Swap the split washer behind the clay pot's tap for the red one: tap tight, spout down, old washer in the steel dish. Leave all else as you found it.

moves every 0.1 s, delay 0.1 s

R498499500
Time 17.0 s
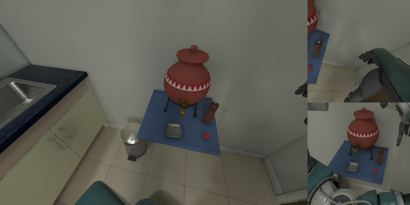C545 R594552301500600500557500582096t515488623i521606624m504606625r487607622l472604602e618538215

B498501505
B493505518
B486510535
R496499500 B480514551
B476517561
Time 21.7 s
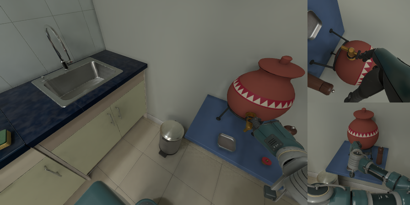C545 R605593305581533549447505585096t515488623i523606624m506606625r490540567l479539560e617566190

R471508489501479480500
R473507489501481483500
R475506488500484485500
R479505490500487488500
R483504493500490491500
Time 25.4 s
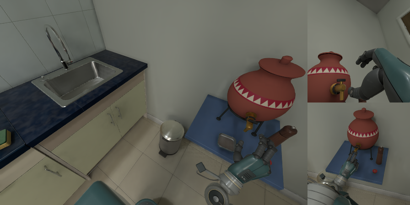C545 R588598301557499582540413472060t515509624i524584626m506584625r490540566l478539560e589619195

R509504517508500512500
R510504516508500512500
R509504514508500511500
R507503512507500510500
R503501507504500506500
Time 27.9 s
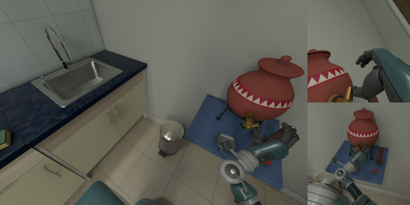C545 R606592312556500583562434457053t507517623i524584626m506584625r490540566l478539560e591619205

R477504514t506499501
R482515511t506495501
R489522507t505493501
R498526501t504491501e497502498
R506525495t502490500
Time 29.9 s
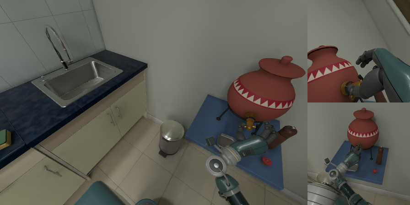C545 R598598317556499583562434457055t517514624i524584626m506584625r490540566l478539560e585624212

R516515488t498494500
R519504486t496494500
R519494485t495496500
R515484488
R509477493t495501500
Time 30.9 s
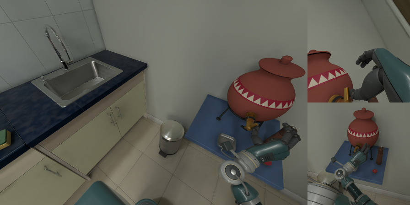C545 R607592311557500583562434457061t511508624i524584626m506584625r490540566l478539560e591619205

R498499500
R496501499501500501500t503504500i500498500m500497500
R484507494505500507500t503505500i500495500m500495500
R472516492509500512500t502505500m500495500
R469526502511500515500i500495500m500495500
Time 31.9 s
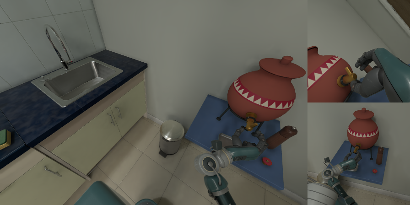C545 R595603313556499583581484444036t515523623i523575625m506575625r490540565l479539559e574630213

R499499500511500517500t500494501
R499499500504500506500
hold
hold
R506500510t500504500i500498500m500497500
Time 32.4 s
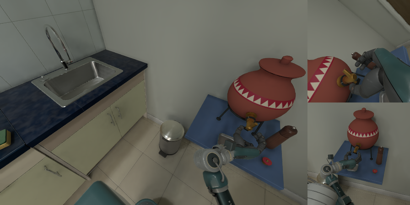C545 R595603313557499582582509444043t515518624i524576625m506576625r490540566l479539560e568633215

R512501519t500506500i500496500m500495500e506495515
R512501520i500496500m500495500
R508500514t500505500i500496500m500495500
R504499506t500504500i500496500m500495500
Rt500504500i500496500m500495500
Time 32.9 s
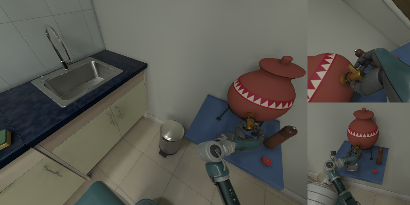C545 R600604320557499582582509444031t515525624i524571625m506570625r490540566l479539560e570632221

Rt500504500i500496500m500495500
Rt500504500i500496500m500495500
Rt500505500i500496500m500495500
R499499500t500499500i500496500m500495500
Ri500496501m500495500
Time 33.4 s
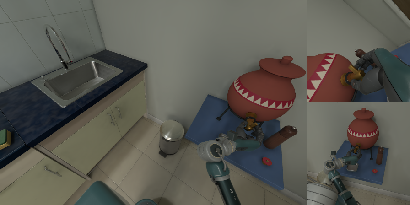C545 R600604320556499583582508444020t515529625i524565625m506562625r490540566l479539560e570631221

Ri500496501m500495500
Ri500495500m500500499
Ri500493499m500501499
Ri500493500
Rt500503500i499499500
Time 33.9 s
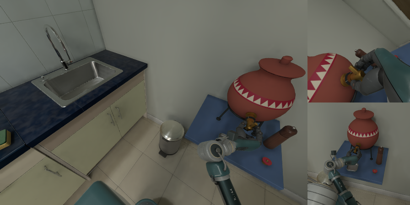C545 R600604320557499582582508444018t515527625i524558626m506560625r490540566l479539560e570631221

Rt500508498i499497498m500497499r500500499l500500499
Rt501513497i498495497m500495498r500500497l501500497
Rm500494498
Rt501513497i498493498m500494498r500500497
Rt501513496i499492497m500493497r500500497l501500497
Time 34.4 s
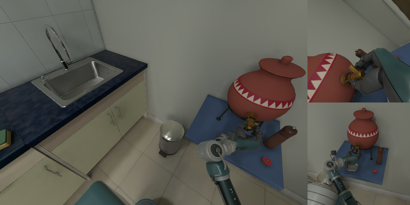C545 R600604321557499582582508444015t515529624i524558625m506559625r490540563l479539557e570631221

hold
Rr500500497
Rr500501497l500500498
R498500499
R498500499498500497500
R497500498487500481500i498494498r500501498l500501499
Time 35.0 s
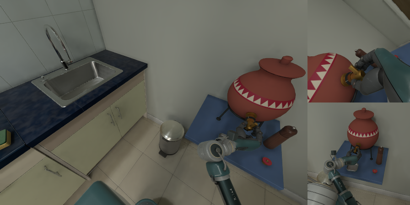C545 R600604320557499582582508444014t515529624i525558625m506559625r490541559l479539553e570631221

R497500497477500467500t501515496i498492498m499493497l500501499e525489487
R497500498482500474500t500517495i498491497m499492497l500501499
Rt499519494i498489496m499491496r499501499l500501499
R497500498m500492496
Rl500501499
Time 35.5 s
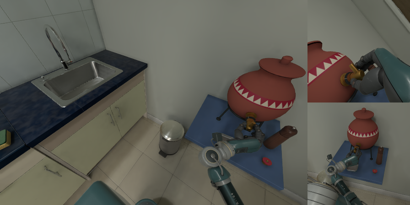C545 R600604320557499582578468446013t517530624i525558626m506558625r490542557l478541552e577628218

R497500498498500497500i497490496r500501499
R497500498487500481500
R497500497477500467500e526485485
R498500497482500474500
Rt497518494
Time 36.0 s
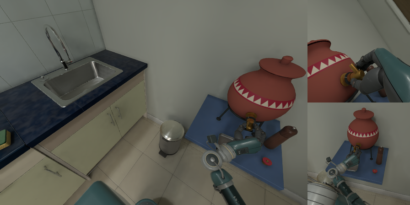C545 R600603320557499582567442453013t517530624i524559626m506559625r490543556l478542551e582625215

hold
hold
R497500498487500481500
R497500498476500465500
R498500498481500473500
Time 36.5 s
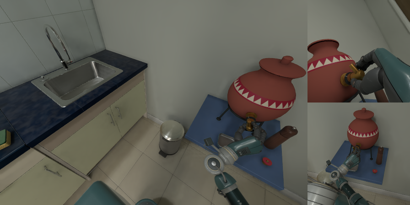C545 R600603320557499582554425462014t516530624i524558626m506559625r490543556l478542551e587623212

R498500498492500489500
hold
hold
R498500498487500481500e516484490
R498500498476500466500
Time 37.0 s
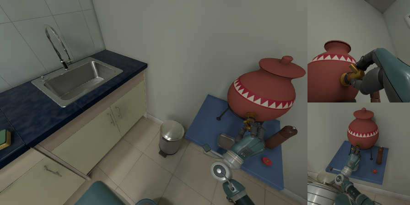C545 R600603320557499582533409476014t516530624i524558626m506559625r490543556l478542551e591619209

R498500498481499473500
Rt497518494i498491497m499491496
hold
hold
R498500498487500481500
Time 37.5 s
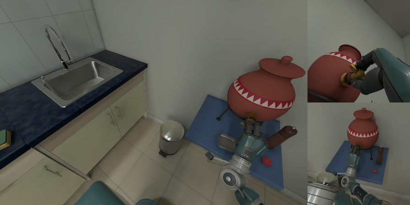C545 R600603320556499583501400498013t516530624i524559626m505559625r490543556l478542551e599611204

R497500497476500465500
R498500497481500473500
R498500497493500489500
hold
Rt498511497i499494498m501493497
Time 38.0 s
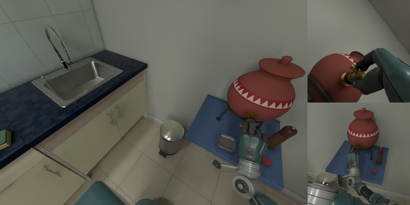C545 R599603320557499582468407521013t514531624i524558626m505559625r490543556l478542551e604604199

Rt498512496m501492496
R498499500500502500500
R497499499500503500500
R494499494i500496498m499493497
R492499489499501501500
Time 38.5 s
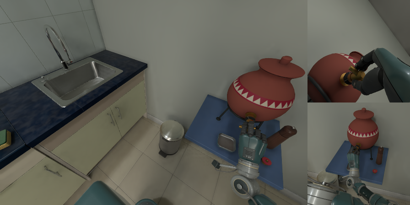C545 R599603320558499582468408521014t513529624i524557625m507559625r490543556l478542551e604604199

R489498486496502504500t501514496i499497499
R488496486494504509500e501496488
R489496486492505512500t502515496
R490499486490505513500t502517495i499495498m500492496
R495501485489506514500t502519495i499493498m500491496
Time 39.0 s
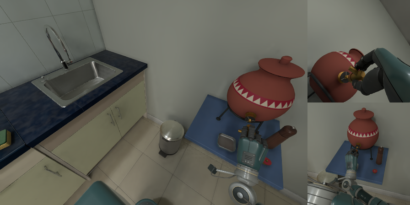C545 R595603313562513578481407531014t513529624i524558625m506559625r490543556l478542551e604603194

R500504486490506514500t502519494m500490496
R503506488490505514500
R506507490490506514500t503519494
R508508491490506514500
R509508492489506514500
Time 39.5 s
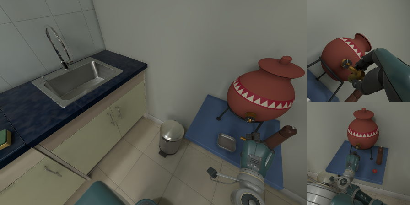C545 R595607306562543566509413549013t513530624i524557625m506559625r490543556l478542551e604601189

R510508493489506514500e507489500
R511508494490506514500e508489501
R511509495490506514500
R510509495489506514500
R510509495489506514500
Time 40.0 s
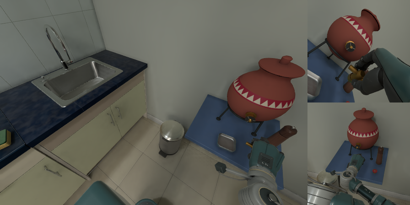C545 R601614302553570548536430562014t514530624i524557625m506559625r490543556l478542551e607597190

R510510496490505514500
R509512496490505514500
R509513497490506514500t503519494m499489495
R508514499489506514500
R507514501489506514500
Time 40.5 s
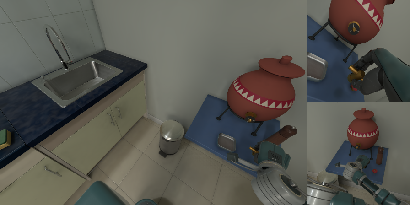C545 R606621299535589528558456569013t514530624i524557626m506559625r490543556l478542551e609594192

R505514502489506514500e504498513
R504515502490506514500
R504516503490506514500
R503516504490505514500
R502514504492504510500
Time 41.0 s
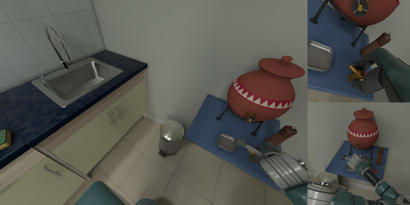C545 R609630299512599506573487567013t515530624i524558626m505558625r490543556l478542551e610594200

R501513503495503506500
R500508501
hold
R499499499500500500500
hold
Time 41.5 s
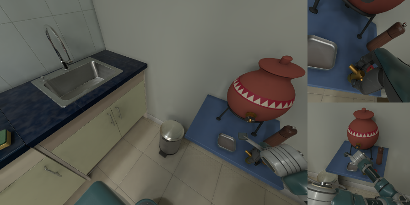C545 R609636300501600498576501565013t515530624i524558626m505558625r490543556l478542551e609596204

hold
hold
R500500499503500501500
R501502499505500501500
R500504499504500501500
R499505500
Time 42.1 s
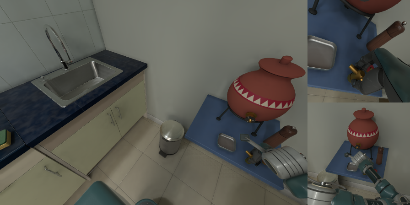C545 R610636300500600501576499565013t515530624i524558626m505558625r490543556l478542551e609596202

R499505500
R498505500
R498505499
R499499500t500519494m500490495
hold
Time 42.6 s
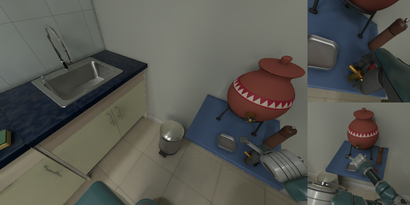C545 R610639300499600503576499565013t515530624i524558626m505558625r490543556l478542551e609597201

R500499500
R499499499
hold
hold
Rt500516495i499495498m500491496
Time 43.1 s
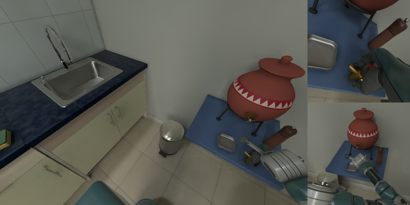C545 R610639300499600503576499565014t515530624i525558626m506559625r490543556l478542551e609597201

Rt500507498i499498499m500496498
Rt500499500i500501500m500501500
Rt500499500i500501500
Rt500499500i500502500m500502500
Rt500498500i500502500m500502500
Rt500496500i500505500m500505500
Rt500491500i500513500m500511500r500498503l500499501
Rt500488500i499516500m500515500r500498506l501498505
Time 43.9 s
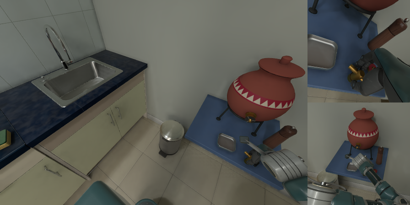C545 R610639300499600503576499565023t515525624i525563626m506564625r490543556l478542551e609597201

Rt500492500r500499505l500499504
Rt500497500r500500503l500499503
Rr500500502l501498503
Rr500500502
R499491499501500499500r500500502l501499502
R499479499503500498500r500500502l500500501
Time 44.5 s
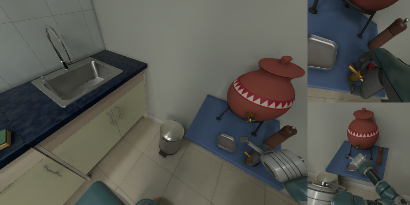C545 R610639300499600503576499565046t515516624i524577626m506577625r490541563l479538557e609597201

R498474499508501495500r500500502l500501501
R497477499513501492500r500500502
R495480499516502491500l500501501
R494480499517502490500r500499501
R492481501517502490500l500500501
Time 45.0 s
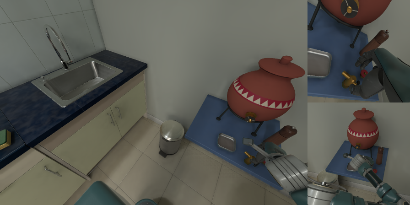C545 R609628300510598520576480561046t515517624i524577626m506577625r490541565l479539559e609595195

R491482503517502490500
R490483505517502490500
R489484505517501490500e492510494
R488486506517502490500e492512497
R487487507517502490500
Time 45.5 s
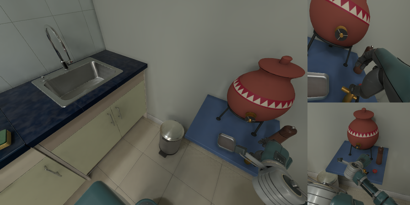C545 R606618303527583548572449548046t515517624i524577626m506577625r490540566l478539559e605599190

R487487508517502489500
R487488508517502489500
R487489509517502490500
R488489510517502490500
R490489512518502489500e487517511
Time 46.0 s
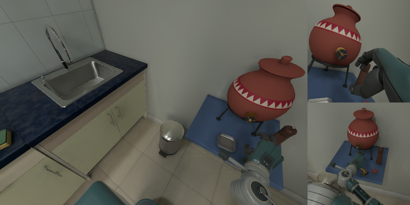C545 R600610308543558569562425525046t515517624i524577626m506577625r490540566l478539559e598610192

R491489513518502489500e489515514
R494490515517502490500
R498493516517502490500
R503497517517502490500
R507500517517502490500
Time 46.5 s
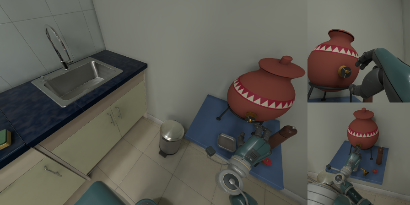C545 R598604316553525581547412496046t515517624i524577626m506577625r490540566l478539559e591619201

R508501516514501491500
R507501513510501494500
R504500508505500497500
hold
R499499500500500499500
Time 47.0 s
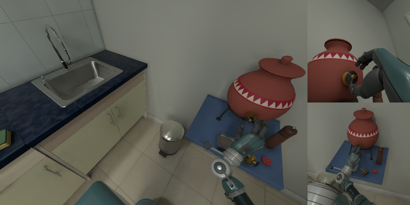C545 R602603323557499582535410475046t515517624i524577626m506577625r490540566l478539559e588622210

R499499499
hold
hold
R502500504
R506500508
R506500509
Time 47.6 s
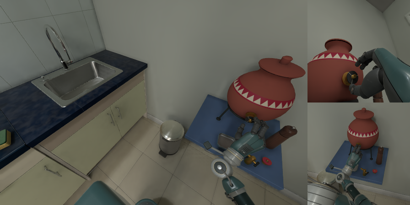C545 R602603324557499582534409475046t515517624i524577626m506577625r490540566l478539559e588622211

R504500507
R502499504
hold
R499499500
hold
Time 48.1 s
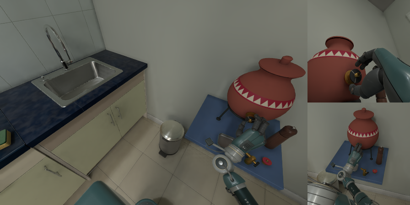C545 R605603327557499582534409475046t515517624i524577626m506577625r490540566l478539559e588621213

Rt500502500i500498500m500499501
Rt500505500i500494500m500496501
Rt500505500m500495500
Rt500505500i500494500m500494500
Rt500504500i500494500m500494500
Rt500504500i500494500m500495500
Rt500499500i500496500m500494500
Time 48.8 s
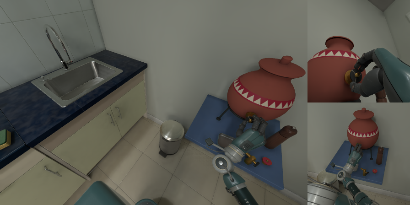C545 R605603327557499582534409475033t515522625i524570626m506570626r490540566l478539559e588621213

Rt500499500i500499500m500494500
Rt500503499i500497499m500499499
Rt500509499i499495499m500499499r500500499l501500499
Rr500500497l501500497
R499500500m500498499
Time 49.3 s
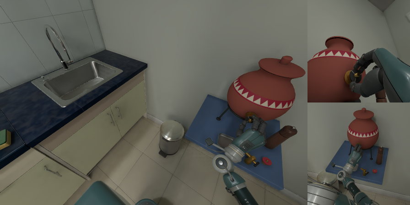C545 R605603327557499582534409475030t515522624i524568626m506567626r490540566l479539559e588621213

Ri500494499m500497499r500500497l501500497
Rr500500497l500500498
Rr500500497l500501498
Rt501508498l500501498
R495499494r500501498
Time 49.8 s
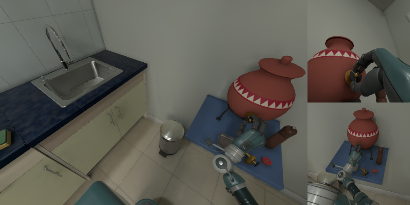C545 R605603327557499582534409475029t515523625i525567626m506567625r490540561l479539555e588621213

R490499488r500501498l500501498e502499490
R488499484495499503500i498494498e504497483
R488499484488498506500r500501498e506494477
R488500486483497508500l500501499e508492476
R488503488482497508500t502509499m500497499
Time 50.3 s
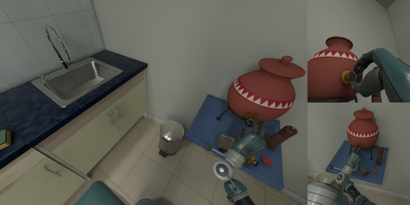C545 R601604321555508583538409484029t515523624i524567626m506567625r490541558l478541553e590620206

R489505489483496508500r499501499
R489506490483496508500
R490507492483497508500t501510498l500500499
R490509494482497508500m500497499r500501499
R492511496482496508500e511489498
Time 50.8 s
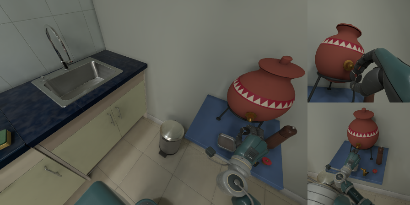C545 R595608316546543578552416515029t516523625i524567626m506567625r490542557l478542552e593616198

R493512498483496508500e512489502
R495513501483497508500e510491506
R496514503482497508500
R498514505482497508500
R499514507482497508500
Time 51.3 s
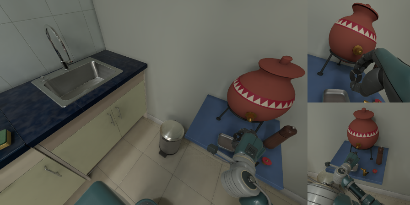C545 R592616315535569563560432542029t516523625i524568626m506567625r490543556l478541551e598612200

R501514508482497508500
R501514508483496508500
R501514508483496509500
R502514509482497508500e508490522
R503514509482497508500
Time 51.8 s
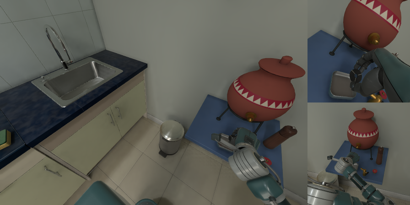C545 R592625318518592536565462566029t516523625i524568626m506567625r490543556l478541551e601609210

R503515509483497508500t499509498
R503515509483497508500
R504514509483496508500
R503509506488497506500
hold
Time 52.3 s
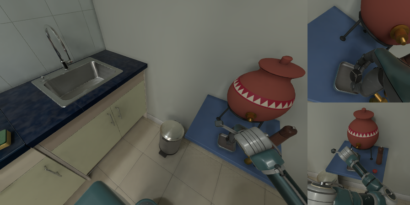C545 R594634322502600504564495577029t514523624i524567626m506567625r490543556l478541551e603605223

R499500499
Rt502510498i500494499
hold
hold
R498500500
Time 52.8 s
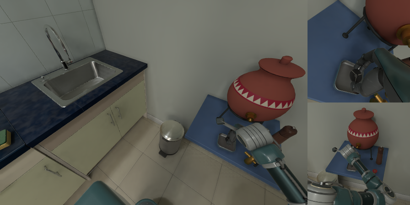C545 R594635322500600500563500577029t514523624i524567626m506567625r490543556l478541551e603604224

R497502500
R497504501
R497505501
R497505501
R497505501
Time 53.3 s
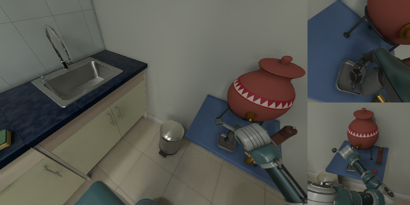C545 R593636322500600500563500577029t515524624i525567626m506567625r490543556l478541551e602605224

R498505501
R498505500
R498505500
R498505500
R498506500
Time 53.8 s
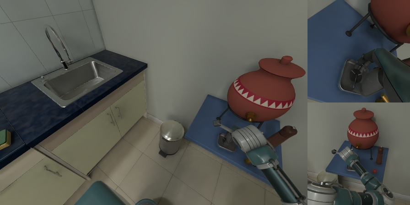C545 R592639323500600500563500577029t515524624i525567626m506567625r490543556l478541551e601606224

R499506500
R499505500
R499505500
R499505499
R499499499
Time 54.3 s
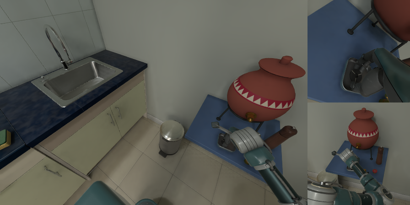C545 R592642323500600501563500577029t515523624i524567626m506567625r490543556l478541551e600607224

hold
hold
hold
hold
Rt502509498i498493498
Rt502507499i499495499m500497499
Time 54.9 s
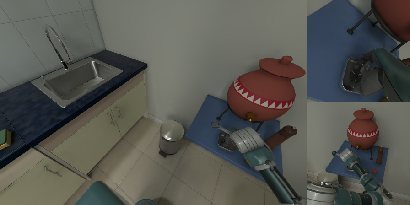C545 R592642323500600500563500577029t515524624i525567626m506567625r490543556l478541551e600607224

Rt500502500i500498500m500499500
Rt499500500i501501500m500501500
Rt499499500i500502500m500502500
Rt500499500i500502500m500503500
Rt500498500i500503500m500503500
